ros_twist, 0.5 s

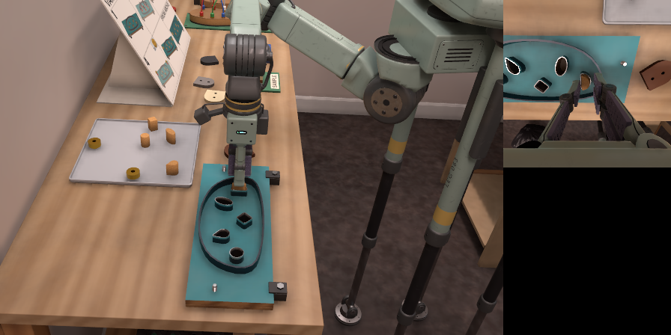R 591 151 67, 0 1 -100, -18 -98 -1, 22. Base. Camera 740 935 687, -17 -78 -60, -98 17 6

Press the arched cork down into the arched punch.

twist: {linear: {x: -0.004, y: -0.025, z: -0.020}, angular: {x: 0.00, y: 0.00, z: 0.00}}
gripper: {position: 0.022}
cmd_vel: {linear: {x: 0.000, y: 0.000}, angular: {z: 0.000}}
